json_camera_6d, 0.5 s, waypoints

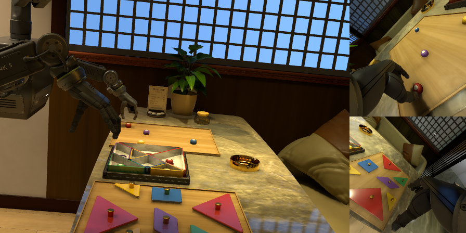R -184 33 971, -10 97 23, 99 9 4, 81, tips 13 -10 103, 18 89 104, 3 90 105, -11 90 102, -24 88 86. L -213 3 1979, -10 97 23, -99 -9 -5, 25, tips 13 -14 105, 13 -66 106, 5 -36 62, -8 -34 55, -17 -33 50. Base. Camera 539, 10 -97 -23
{"right": {"position": [-0.184, 0.033, 0.971], "rotation": [-0.021, -0.237, 0.971, 0.995, 0.092, 0.044], "gripper": 0.081, "thumb": [0.013, -0.010, 0.103], "index": [0.018, 0.089, 0.104], "middle": [0.003, 0.090, 0.105], "ring": [-0.011, 0.090, 0.102], "little": [-0.024, 0.088, 0.086]}, "left": {"position": [-0.213, 0.003, 1.979], "rotation": [0.030, 0.233, -0.972, -0.995, -0.089, -0.053], "gripper": 0.025, "thumb": [0.013, -0.014, 0.105], "index": [0.013, -0.066, 0.106], "middle": [0.005, -0.036, 0.062], "ring": [-0.008, -0.034, 0.055], "little": [-0.017, -0.033, 0.050]}, "base": [0.000, 0.000, 0.000]}

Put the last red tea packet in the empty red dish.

{"right": {"position": [-0.184, 0.034, 0.971], "rotation": [-0.021, -0.237, 0.971, 0.995, 0.092, 0.044], "gripper": 0.081, "thumb": [0.013, -0.010, 0.103], "index": [0.018, 0.089, 0.104], "middle": [0.003, 0.090, 0.105], "ring": [-0.011, 0.090, 0.102], "little": [-0.024, 0.088, 0.086]}, "left": {"position": [-0.214, 0.017, 1.982], "rotation": [0.031, 0.237, -0.971, -0.994, -0.090, -0.053], "gripper": 0.025, "thumb": [0.013, -0.013, 0.105], "index": [0.013, -0.066, 0.106], "middle": [0.005, -0.036, 0.062], "ring": [-0.008, -0.034, 0.055], "little": [-0.017, -0.033, 0.050]}, "base": [0.000, -0.001, 0.000]}
